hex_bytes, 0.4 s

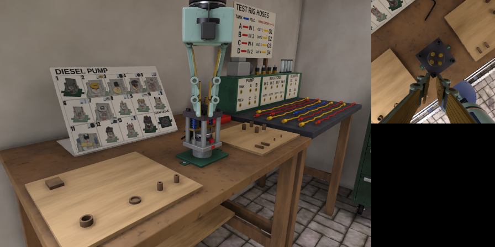R 52 123 622, 0 100 0, 100 0 -2, 19. Camera 283, 0 26 97, 100 -1 0

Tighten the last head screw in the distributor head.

9007FB7FF800800800E4F
